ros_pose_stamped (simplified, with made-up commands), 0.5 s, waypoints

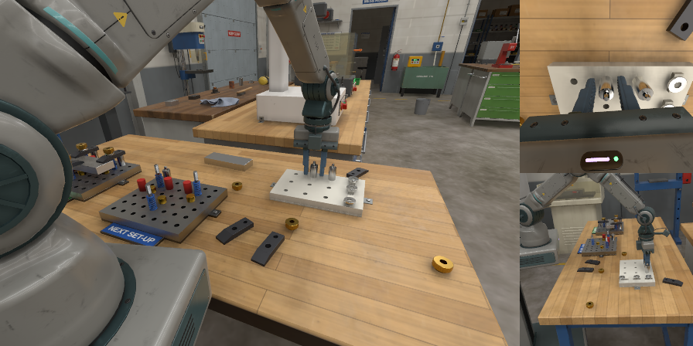R 572 -296 40, 0 -1 -100, -17 -99 1, 32. Base. Camera -71 -238 342, 89 13 -44, 13 -99 -3
pose: {position: {x: 0.5720, y: -0.2963, z: 0.0397}, orientation: {x: 0.996, y: -0.085, z: 0.001, w: 0.004}}
gripper: {position: 0.0319}
base: {forward: 0.0000, left: 0.0000, turn_left: 0.000}

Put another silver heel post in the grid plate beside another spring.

pose: {position: {x: 0.5720, y: -0.2963, z: 0.0417}, orientation: {x: 0.996, y: -0.088, z: 0.002, w: 0.002}}
gripper: {position: 0.0000}
base: {forward: 0.0001, left: 0.0000, turn_left: 0.000}
